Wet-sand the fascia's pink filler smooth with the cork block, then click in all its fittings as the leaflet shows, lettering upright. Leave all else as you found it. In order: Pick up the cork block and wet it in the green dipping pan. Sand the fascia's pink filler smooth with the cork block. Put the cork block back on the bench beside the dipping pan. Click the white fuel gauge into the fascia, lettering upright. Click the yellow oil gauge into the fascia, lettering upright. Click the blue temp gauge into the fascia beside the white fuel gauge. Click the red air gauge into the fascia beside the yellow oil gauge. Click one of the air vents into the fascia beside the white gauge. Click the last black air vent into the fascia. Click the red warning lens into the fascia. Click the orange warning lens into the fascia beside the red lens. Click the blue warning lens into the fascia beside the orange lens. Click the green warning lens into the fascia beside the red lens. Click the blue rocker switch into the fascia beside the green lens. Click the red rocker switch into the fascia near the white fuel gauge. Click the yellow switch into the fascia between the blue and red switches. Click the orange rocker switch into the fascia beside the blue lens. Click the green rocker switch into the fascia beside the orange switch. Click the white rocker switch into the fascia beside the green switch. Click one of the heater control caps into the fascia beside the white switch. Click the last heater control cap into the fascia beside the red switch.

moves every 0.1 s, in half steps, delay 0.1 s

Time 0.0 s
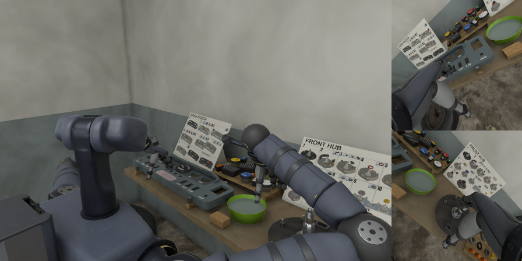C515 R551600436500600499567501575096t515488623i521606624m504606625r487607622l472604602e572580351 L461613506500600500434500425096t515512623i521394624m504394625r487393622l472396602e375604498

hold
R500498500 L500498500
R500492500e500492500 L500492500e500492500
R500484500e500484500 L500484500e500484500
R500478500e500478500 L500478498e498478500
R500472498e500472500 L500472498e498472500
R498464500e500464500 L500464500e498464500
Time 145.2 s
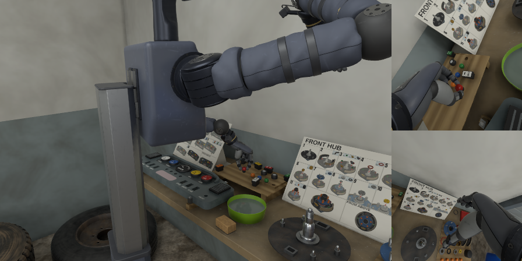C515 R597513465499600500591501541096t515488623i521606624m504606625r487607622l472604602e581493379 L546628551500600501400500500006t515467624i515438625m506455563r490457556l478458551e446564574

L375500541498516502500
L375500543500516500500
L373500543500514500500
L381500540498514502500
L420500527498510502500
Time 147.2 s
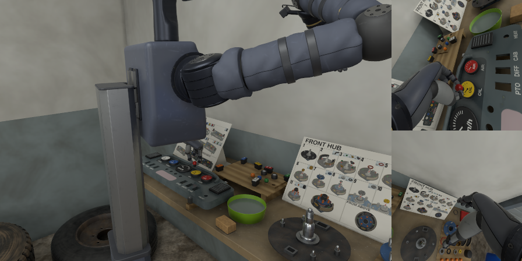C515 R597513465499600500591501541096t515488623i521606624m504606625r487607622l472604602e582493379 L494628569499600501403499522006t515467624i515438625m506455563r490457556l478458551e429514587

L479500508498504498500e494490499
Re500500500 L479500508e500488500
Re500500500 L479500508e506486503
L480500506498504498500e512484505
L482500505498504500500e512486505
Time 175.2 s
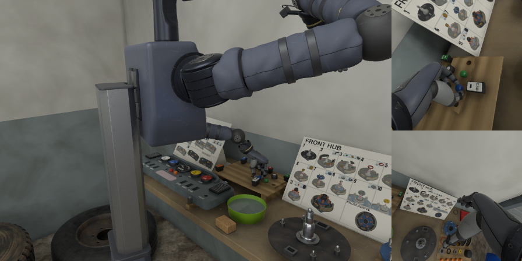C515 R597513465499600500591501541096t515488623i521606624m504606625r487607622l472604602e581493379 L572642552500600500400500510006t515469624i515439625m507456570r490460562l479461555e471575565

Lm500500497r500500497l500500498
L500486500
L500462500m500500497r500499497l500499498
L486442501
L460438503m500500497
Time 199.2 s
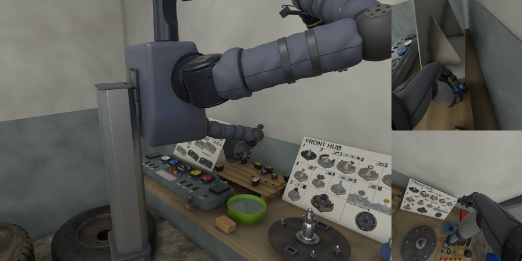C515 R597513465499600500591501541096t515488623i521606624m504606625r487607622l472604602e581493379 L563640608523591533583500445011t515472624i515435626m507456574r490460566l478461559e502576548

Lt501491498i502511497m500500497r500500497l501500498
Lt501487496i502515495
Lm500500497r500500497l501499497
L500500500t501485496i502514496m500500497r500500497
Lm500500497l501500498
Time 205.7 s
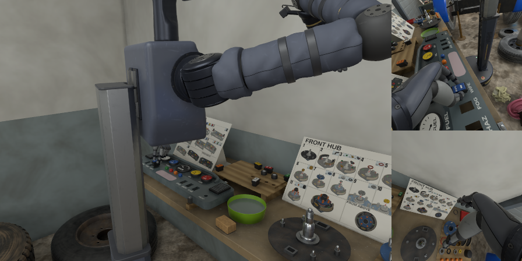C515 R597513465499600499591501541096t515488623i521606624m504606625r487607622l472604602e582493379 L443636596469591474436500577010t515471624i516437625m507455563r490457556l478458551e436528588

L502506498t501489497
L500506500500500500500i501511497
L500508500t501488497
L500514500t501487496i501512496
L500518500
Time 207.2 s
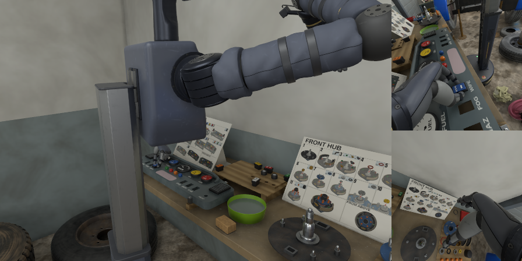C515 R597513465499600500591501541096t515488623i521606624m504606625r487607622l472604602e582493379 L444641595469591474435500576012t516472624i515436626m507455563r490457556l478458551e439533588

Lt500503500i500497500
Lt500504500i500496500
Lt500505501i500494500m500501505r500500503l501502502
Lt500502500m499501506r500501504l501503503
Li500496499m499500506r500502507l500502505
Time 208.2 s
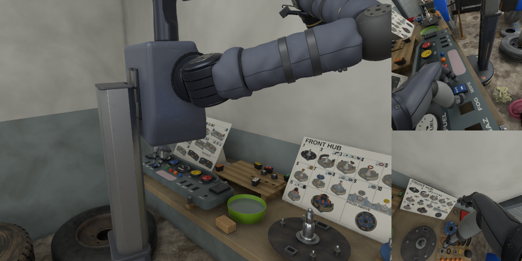C515 R597513465499600499591501541096t515488623i521606624m504606625r487607622l472604602e582493379 L444636596470592475435500576019t515476624i515429626m506456572r490459564l479461558e436528588

L494488497518500476500t500497501i500504500m500500502r500501502l500500502
L494498497522500472500i500505500
L494502497524500472500t500496500i500505500m500500501
L496502496524500472500t500494500i500506500
L494504497522500474500i500506500
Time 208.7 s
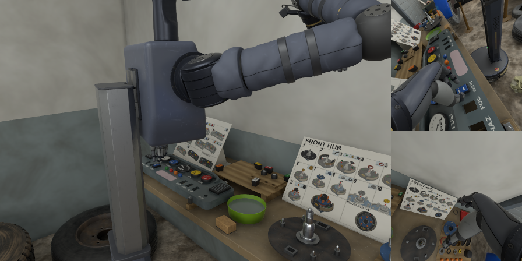C515 R597513465499600499591501541096t515488623i521606624m504606625r487607622l472604602e582493379 L443636595493600494435501576011t516472625i515435626m506456574r490460566l479461560e428518586

L496506498515500485500t499495500i500506500
L498510498t499495500i500506500
L502514500t500495500i501505500
L500518500t500499499i500502499
L500518500t501492497i502509497m500500499r500500499l500500499
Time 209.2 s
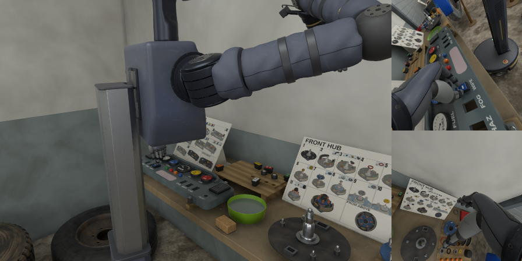C515 R597513465499600500591501541096t515488623i521606624m504606625r487607622l472604602e582493379 L443638595500600500435500576000t515465625i516443626m506456574r490460566l479461560e428519586

L498518500t501486495i502514495m500500497r500500497l501500497
L496518502t502478492i504521492
L496518504500500500500t504469486i506529485m500500497r500500497l501499497
L496520504t504470486m500500497r500500497l501500497
Lt503473488i505524487m500500497l500500498
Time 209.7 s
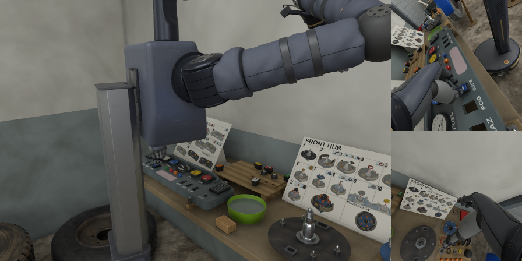C515 R597513464499600500591501541096t515488623i521606624m504606625r487607622l472604602e582493379 L444639595501600500435501576000t515463624i516447625m506456570r491460562l479461556e428520587

Lt503478491i504520491m500500497r500500497l500500498
Lt502482493i503516493m500500497l500500498
Lt501487496i502511496m500500497r499500497l500499498
Lt501489497i502509497m500500497l500499498
Lt501491497i501508497m500500497r500499498
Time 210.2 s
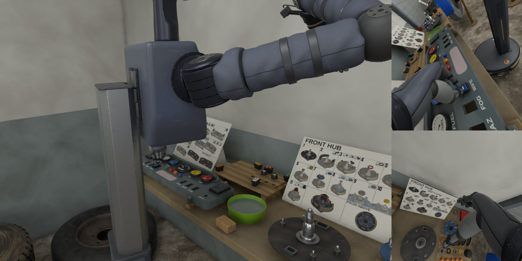C515 R597513464499600500591501541096t515488623i521606624m504606625r487607622l472604602e582493379 L444639595501600500435501576000t515463624i517447625m506456565r490460558l479460552e428519586

Lt501492497i501507497m500499498l500499499
Lt501493498i501506498m500499498
Lt501491497i501507497r499499499l500499499
Lt501486496i502512496r499498499l500499500
Lt502484494i503514494e504512502
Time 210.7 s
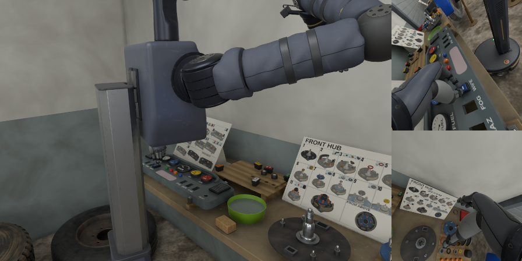C515 R597513464499600500591501541096t515488623i521606624m504606625r487607622l472604602e582493379 L444639595501600500435501576000t515463624i516446625m506455563r490458556l478459551e428519586

Lt502483494i503515494
Lt501484494i502514494e506512501
Lt500486495i501513495r500499499e508512503
Li501512495e508512503
Lt501487496i502511496
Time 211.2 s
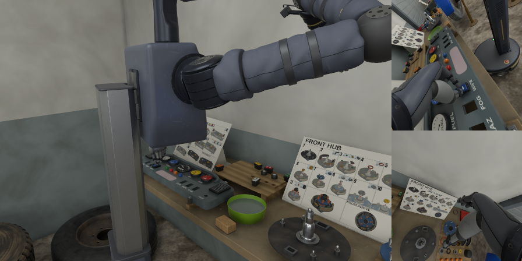C515 R597513464499600500591501541096t515488623i521606624m504606625r487607622l472604602e581493379 L444639595501600500435501576000t515463624i516446625m506455562r490457556l478458551e428520586

Lt501488496e508512503
Li502510496
Lt501489496
hold
Le489518493
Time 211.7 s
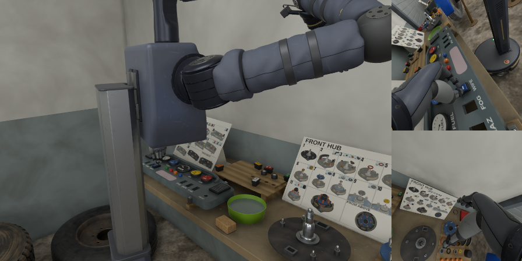C515 R597513464499600500591501541096t515488623i521606624m504606625r487607622l472604602e581493379 L444639595501600500435501576000t515463624i517446625m506455562r490457556l478458551e428520586

Lt501487496i502512496
Lt501485495i502513495e483516491
Lt501484494i502514494
Lt501484495i502512495e475522488
Lt500486495i501511495e471524484
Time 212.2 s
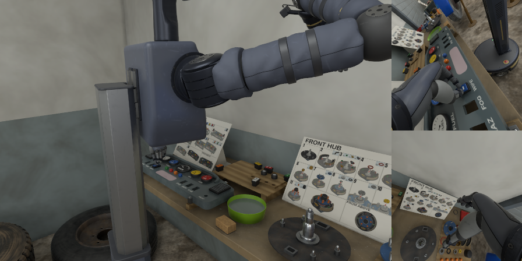C515 R597513464499600500591501541096t515488623i521606624m504606625r487607622l472604602e582493379 L444639595501600500436501577000t516464624i517448625m506455562r490457556l478458551e428519586

Lt500486496i501510496e464526481
L492520505t500487496i501509497e456530476
Lt501485495i502509496e447534470
L493520507e441538465
Lt500485496e439540461
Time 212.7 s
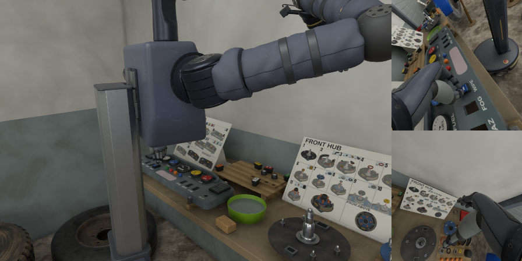C515 R597513463499600500591501541096t515488623i521606624m504606625r487607622l472604602e582493379 L444639595500600500435500576000t516465624i518448624m506455562r490457556l478458551e423522584

Lt500484495i501510496e445540461
L496508500t500489497i500506498m500500502r500501501l500501501e433540447
L498492500t500501499i499494500m500503504r500502504l500500503e420550428
L498476502t499510500i498484501m500501509r500501506l501502507e430544430
L516458499500494498500t499513500i498482501m500501506r500502508l501501504e451528446
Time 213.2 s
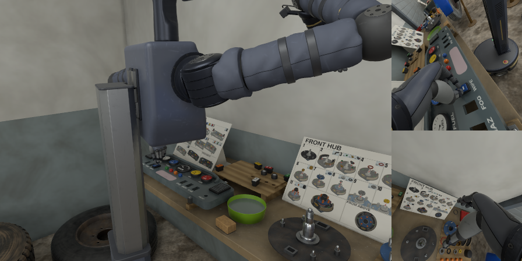C515 R596513466499600499591501541096t515488623i521606624m504606625r487607622l472604602e581493379 L444637595501600500435501576001t516466623i516442624m506457567r490459560l478459555e406531570

L545446490500484498500l500501502e462516453
L581456485500470500500m500500502l500500502e475520464
L611480487500460500500m500500502r500500502e495522484
L626498489500454500500m500500502e508530495
L630502489498452500500m500500502e519522512
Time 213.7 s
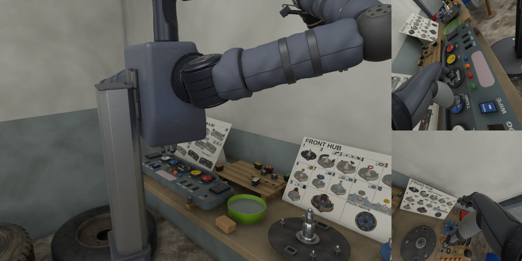C515 R597513464499600500591501541096t515488623i521606624m504606625r487607622l472604602e581493379 L467628592501600500416500554019t514477624i515429625m506457572r490460566l478460559e401537563

L631500485500452498500l501501501e531504532
L631498483500452498500m500499502e545482552
L613498482500460498500e553472560
L579500487500472500500e551472552
L556502493500480500500e548466546
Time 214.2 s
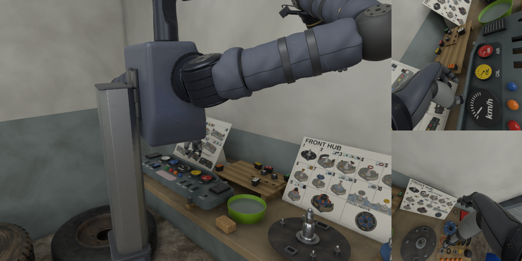C515 R597513465499600500591501541096t515488623i521606624m504606625r487607622l472604602e581493379 L497628587500600500402500519019t514477624i515429625m507456574r490460567l479461560e413533576

L546504494500482500500e554462546
L544502494502482500500e558466541
L546498494500482498500e536494521
L553498491500480498500e497560484
L559500491500478500500e469632440
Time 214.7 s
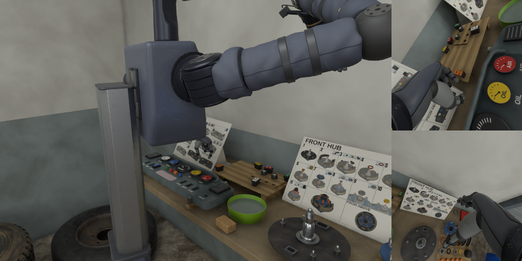C515 R597513465499600499591501541096t515488623i521606624m504606625r487607622l472604602e582493379 L511628585501600499400501503019t514477624i515429625m507456574r490460567l479461560e423532582

L562500495502476500500e478672409
L560498497502476500500e509676395
L568500494502474500500e549670386
L578500491500472500500e584654381
L583502489500470500500e613630384
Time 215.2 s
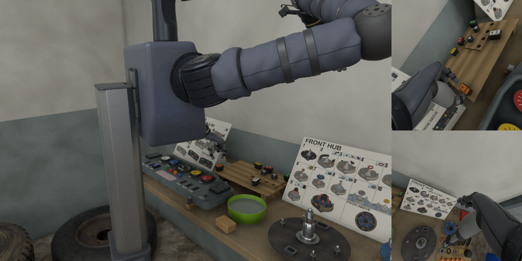C515 R596513465499600499591501541096t515488623i521606624m504606625r487607622l472604602e582493379 L529628584501600500402501479019t514477624i515429625m507456574r490460567l479461560e430577554

L593502488502466502500e640606380
L601500487502462502500e664580378
L577498489500472500500e627542413
L536500495e557514463
hold
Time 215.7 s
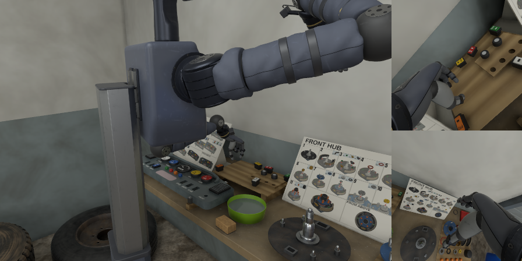C515 R597513464499600500591501541096t515488623i521606624m504606625r487607622l472604602e581493379 L550628581501600499411500455019t514477624i515429625m507456574r490460567l479461560e461595530

hold
hold
hold
hold
L504500498
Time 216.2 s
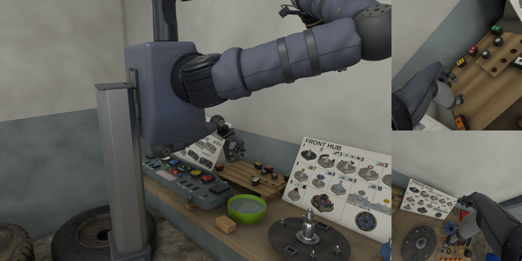C515 R597513465499600500591501541096t515488623i521606624m504606625r487607622l472604602e581493379 L549628581501600500411501455019t514477624i515429625m507456574r490460567l479461560e461595530

hold
hold
hold
hold
L498500478499510490500
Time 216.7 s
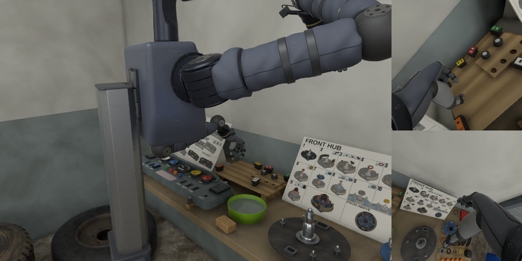C515 R597513465499600499591501541096t515488623i521606624m504606625r487607622l472604602e581493379 L549628581501600500411501455019t514477624i515429625m507456574r490460567l479461560e461595530

L496498454500518482500
L491496443502522476500
L491494439502526474500
L491496439504526474500
L493496440504526474500e435488489
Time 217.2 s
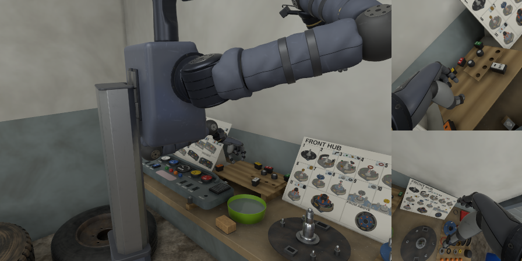C515 R596513465499600500591501541096t515488623i521606624m504606625r487607622l472604602e581493379 L548627566522598499405521475019t514477624i515429625m507456574r490460567l479461560e447595523

L493498440506526473500
L493498440508526473500
L497498442508524471500
L502498450507520469500
L516500473507512467500
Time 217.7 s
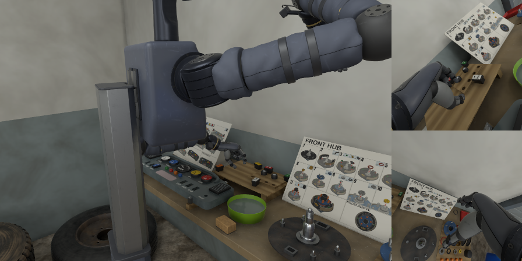C515 R597513465499600500591501541096t515488623i521606624m504606625r487607622l472604602e582493379 L548626551546589498411546499019t514477624i515429625m507456574r490460567l479461560e431590524

L532502501507502465500
L544502526505494465500e522504524
L550504540501490468500e554524475
L554502544499490468500e580536443
L555500539499488468500e588530448
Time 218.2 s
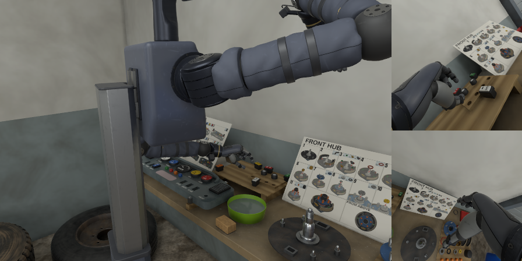C515 R597513465499600499591501541096t515488623i521606624m504606625r487607622l472604602e582493379 L561626557571570503430571497019t514477624i515429625m507456574r490460567l479461560e441593523

L553498536492484481500e564514493
L549498534484480499500e531500538
L539498529481480514500
L530498522482482520500
L525494514482484520500e493438661
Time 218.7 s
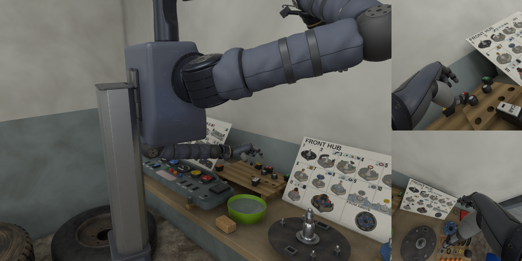C515 R597513465499600500591501541096t515488623i521606624m504606625r487607622l472604602e581493379 L573626565570571506432569476019t514477624i515429625m507456574r490460567l479461560e448592536

L519498512484484519500e511428656
L515504513484482523500e530432620
L517504513484480527500e544444589
L519502512484480527500e552454564
L521502512484480527500e556466543
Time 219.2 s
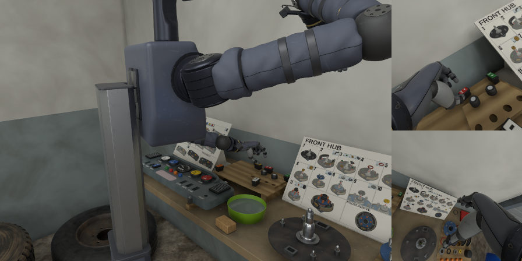C515 R597513465499600500591501541096t515488623i521606624m504606625r487607622l472604602e581493379 L578626569552585505425548454019t514477624i515429625m507456574r490460567l479461560e457576566

L521500512486478527500
L523500512486478529500
L525500512486478529500
L525500512488476527500
L523500510490476527500
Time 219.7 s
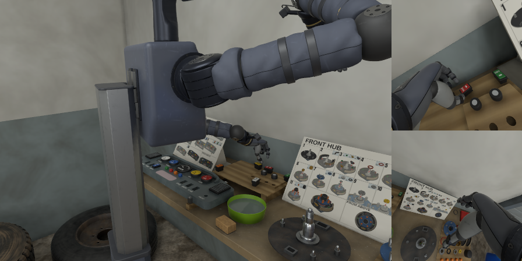C515 R597513465499600499591501541096t515488623i521606624m504606625r487607622l472604602e581493379 L583627572527596502428522434019t514477624i515429625m507456574r490460567l479461560e473572569

L523500512492476527500
L523502514494476527500
L523508512494476529500
L521514510496478524500
L512522505499488514500
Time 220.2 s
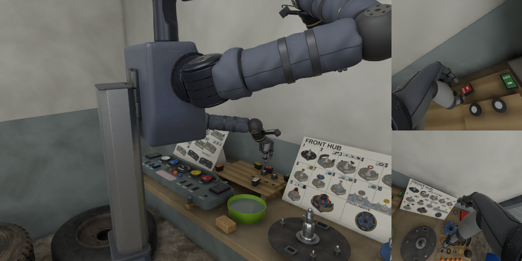C515 R597513465499600499591501541096t515488623i521606624m504606625r487607622l472604602e581493379 L588629575502600499442501419019t514477624i515429625m507456574r490460567l479461560e492570563

L504522502501496506500
hold
L498502500
hold
hold
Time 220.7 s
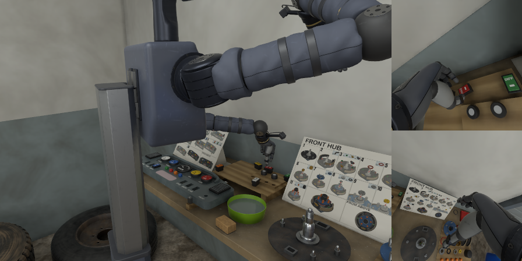C515 R596513465499600500591501541096t515488623i521606624m504606625r487607622l472604602e582493379 L589632575500600500443500418019t514477624i515429625m507456574r490460567l479461560e494571561

L500512500
L500526500500498498500
L498532500
L498528502
L500522502502500500500e506498496
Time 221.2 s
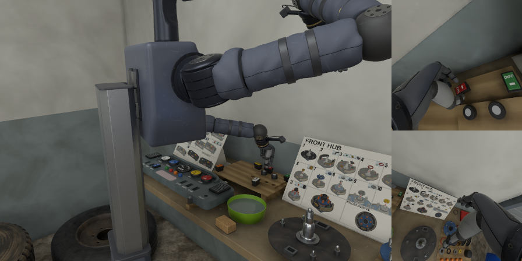C515 R597513465499600500591501541096t515488623i521606624m504606625r487607622l472604602e581493379 L589638576500600500444500417019t514477624i515429625m507456574r490460567l479461560e495572559

L500514500
L500506498
hold
L500500500
Lt500497500i500503500
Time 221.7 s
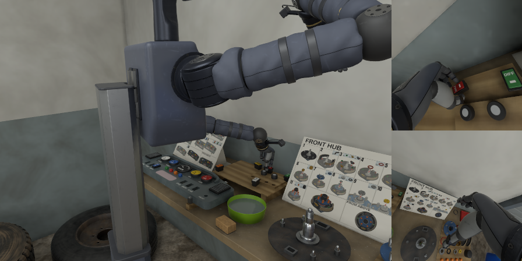C515 R597513465499600500591501541096t515488623i521606624m504606625r487607622l472604602e582493379 L589640575500600500444501417019t514477624i515429625m507456574r490460567l479461560e495572558

Li500504500
Lt500497500i500504500
Lt500497500i500504500
Li500504500
Lt500497500i500504500
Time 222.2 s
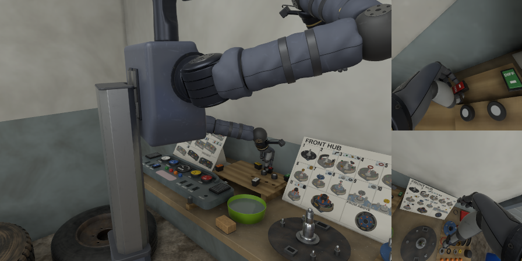C515 R597513465499600500591501541096t515488623i521606624m504606625r487607622l472604602e582493379 L589640576500600500444501417012t515473624i515434625m507456575r490460567l479461560e495572558

hold
Lt500501500
Lt501495499i501507498m500500499r500500498l500500499
Lt501489497i502512496m500500497r500500497l500500497
Lt501485496i502513495r500500497
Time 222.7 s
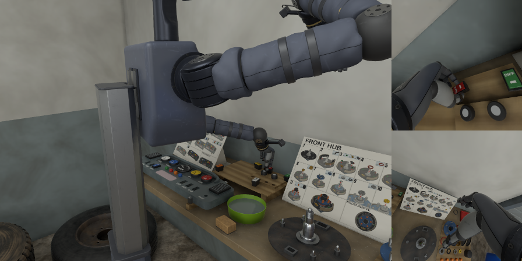C515 R597513465499600500591501541096t515488623i521606624m504606625r487607622l472604602e582493379 L589640576500600500444501417010t515472624i515437625m507456573r490460565l479461558e495572558

Li502512496m500500497r500500497l501499497
Lt502486496m500500497r500500497
Lm500500497r500500497l501499498
Lm500500497r500500497l500500498
hold
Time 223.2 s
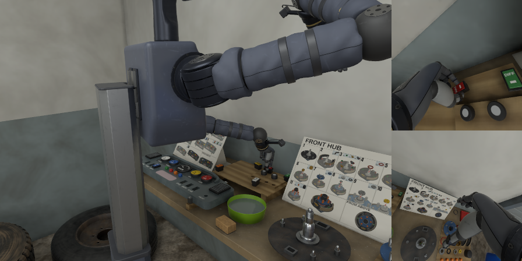C515 R597513465499600500591501541096t515488623i521606624m504606625r487607622l472604602e582493379 L589640576500600500444501417010t515471624i515438625m507456569r490460561l479460554e495572558

Li502513496m500500497r500499497l500500498
hold
Lm500500497r500499498l500499498
L498498500
Lm500500497r500499499
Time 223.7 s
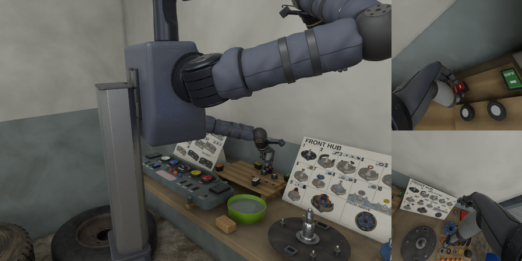C515 R597513465499600500591501541096t515488623i521606624m504606625r487607622l472604602e582493379 L588640576500600500444501417010t515471624i515437625m507456565r490459557l478459552e495572558

hold
hold
L502500500m500499500r499499499l500499499e499508492
Le496520478
Le493528466
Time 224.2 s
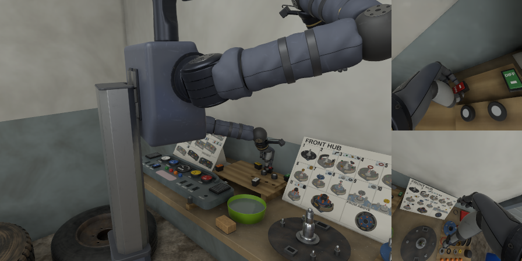C515 R597513465499600499591501541096t515488623i521606624m504606625r487607622l472604602e582493379 L589640576501600500444500417010t515471624i515437625m507455563r490458556l478458551e495574556

Le495530460
Le496530456
Le500528454
Le502524454
Le504520451
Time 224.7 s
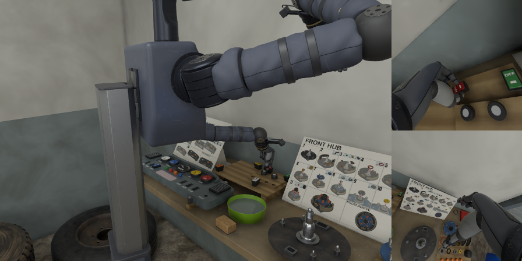C515 R597513465499600500591501541096t515488623i521606624m504606625r487607622l472604602e581493379 L589640576501600500444500417010t515471624i515437625m507455563r490458556l478458551e494581545

Le508518451
L500500500500500500500e510516449
Le512514449
Le516510449
L500492498e513506459
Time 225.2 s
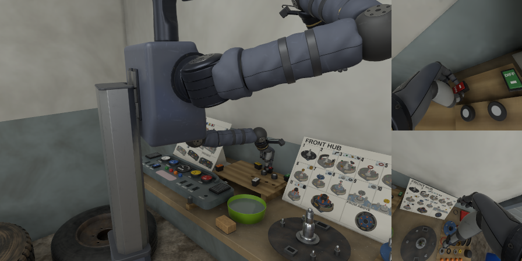C515 R597513465499600499591501541096t515488623i521606624m504606625r487607622l472604602e581493379 L589640576501600500444500417010t515471624i515437625m507455563r490458556l478458551e497585531

L498468498e499502494
L492446503502502500500e480500528
L471438510500510500500e452504552
L441448515498520500500e423512561
L405472520498530500500e392520547
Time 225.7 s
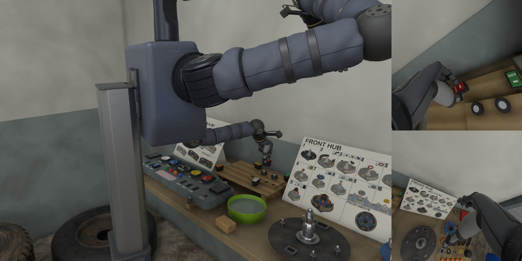C515 R597513465499600500591501541096t515488623i521606624m504606625r487607622l472604602e582493379 L582628577501600500438501422010t515471624i515437625m507455563r490458556l478458551e488587538

L382492524500538500500
L372500527500542500500
L372500527498544500500
L374500529498544500500
L374500529498542500500
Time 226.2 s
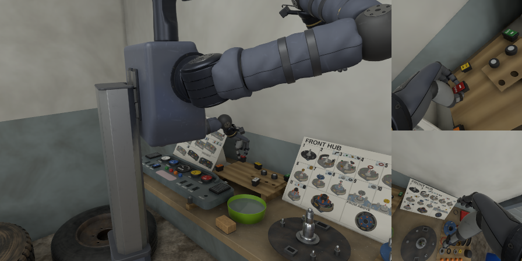C515 R597513465499600500591501541096t515488623i521606624m504606625r487607622l472604602e581493379 L549627585501600500413501450010t515471624i515437625m507455563r490458556l478458551e451585551

L374500529498542500500
L374500529498544500500
L372500527500542500500
L372498527500542500500e404402530
L374498529498542500500e423414514
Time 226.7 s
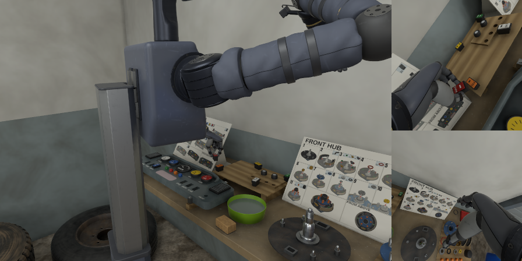C515 R597513465499600500591501541096t515488623i521606624m504606625r487607622l472604602e582493379 L515627592500600500401500488010t515471624i515437625m507455563r490458556l478458551e419562563

L376500530498542500500e440436499
L376500530500542500500e453462486
L376500528500542500500e462480477
L374500529498542502500
L372502529498542502500
